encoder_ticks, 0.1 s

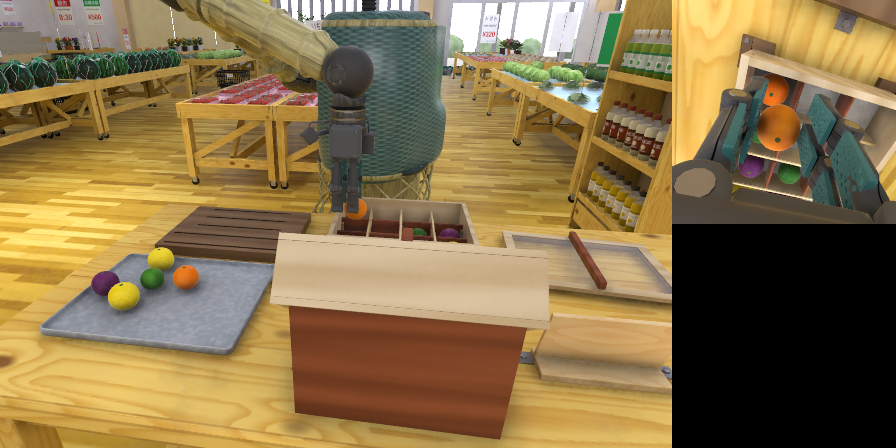R joints 116 6 67 99 114 69 -24, 638 200 127, 1 0 -100, -96 -29 -1, 40. Torso joints 559. Base. Camera 1325 509 423, -82 -40 -42, -44 90 0
3365,2119,2814,3171,3343,2828,1772,40,559,0,0,2048

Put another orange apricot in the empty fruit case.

3372,2085,2821,3205,3345,2805,1833,38,558,0,0,2048
